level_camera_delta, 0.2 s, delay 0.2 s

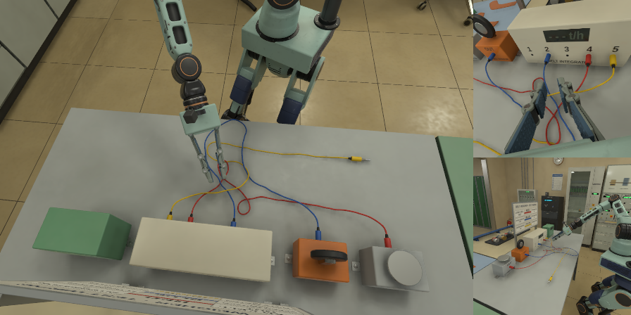R -76 647 273, 23 61 -76, -96 0 -29, 25. Camera 754, -2 90 44, 100 3 0

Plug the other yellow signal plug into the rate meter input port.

R599502524500464500500
